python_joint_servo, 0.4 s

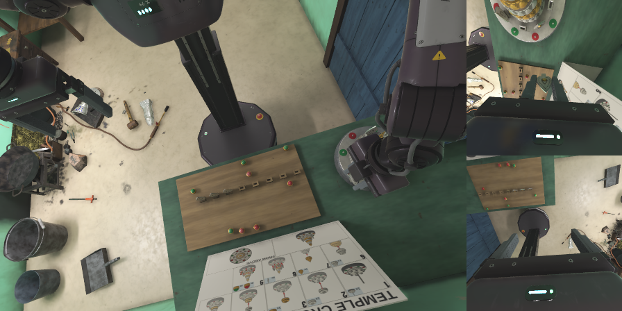R joints 159 45 -125 125 -81 46 159, 363 -200 456, 0 0 -100, 0 -100 0, 110. L joints 105 44 -126 77 -62 22 41, 566 303 203, 1 -14 -99, 99 10 0, 30. Torso joints 871. Base. Camera 640 101 778, -35 -10 -93, 23 95 -19
right.servo_j([2.769, 0.787, -2.188, 2.186, -1.407, 0.810, 2.775])
right.gripper.move(0.110)
left.servo_j([1.839, 0.767, -2.192, 1.347, -1.089, 0.387, 0.708])
left.gripper.move(0.030)
torso.move(0.871)
base.move(0.000, 0.000, 0.000)

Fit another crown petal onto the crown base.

left.servo_j([1.823, 0.753, -2.231, 1.141, -1.161, 0.501, 0.207])
left.gripper.move(0.000)
